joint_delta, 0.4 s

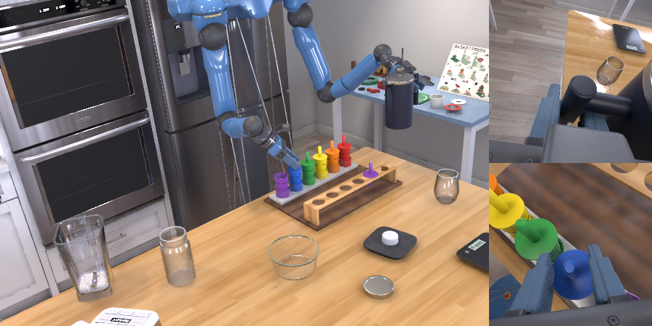R joints 7 2 110 37 -91 123, 518 -135 136, 36 57 -74, 85 -53 0, 40. L joints 30 13 122 25 -76 -16, 599 410 320, 88 4 -47, 7 -100 5, 24. Torso joints 826. Base. Camera 2048 -1092 1049, -81 39 -44, 48 87 -11

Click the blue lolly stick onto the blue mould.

R501498502501500499500 L504500503511495510476 B500500500
